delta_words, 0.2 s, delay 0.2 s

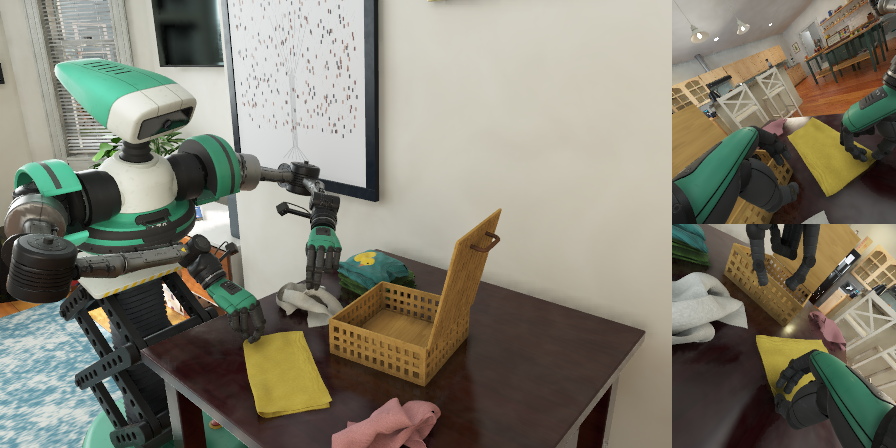R -212 598 1024, 8 100 -6, 86 -10 -49, 7, tips 16 41 121, 23 63 124, 6 62 123, -9 40 61, -21 39 55. L -67 498 1074, -13 91 -39, -10 38 92, 32, tips 15 -23 125, 23 -71 125, 7 -70 125, -10 -40 66, -22 -39 60. Camera 1352, -1 32 95, 100 3 0

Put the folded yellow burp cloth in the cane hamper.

R right 4 down 5 near 2 tipaway 0 close 7t500506499i500494500m500495500r500500497l500501497 L right 0 open 1t500500500i500500500m500500500r500500500l500500500
